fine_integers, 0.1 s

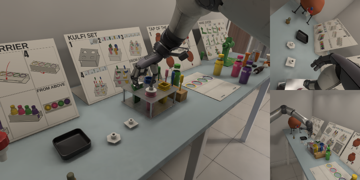R 384 -528 135, 1 1 -100, 98 19 2, 34, tips 12 16 104, 20 63 105, 5 63 105, -8 34 53. Base. Camera 389 27 399, 5 -89 -46, -100 -6 2
38408,-52839,13534,19970,24154,211,3409,1195,1606,10416,2017,6277,10550,531,6272,10527,-804,3386,5345,0,0,0

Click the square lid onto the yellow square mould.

41523,-48310,9637,22046,22364,111,3451,1210,1569,10418,2014,6297,10547,527,6275,10522,-804,3408,5558,3,-3,-1
